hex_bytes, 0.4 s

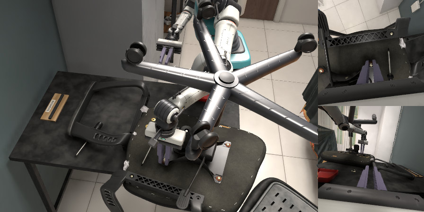R 39 1002 1276, -23 0 -97, -97 0 23, 18. L 36 998 700, 0 100 0, -94 0 34, 13. Base. Camera 1845, 1 72 70, 100 -2 0

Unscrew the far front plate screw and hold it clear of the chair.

800800800800800800DC77FE7F9801800800800DE0800800800
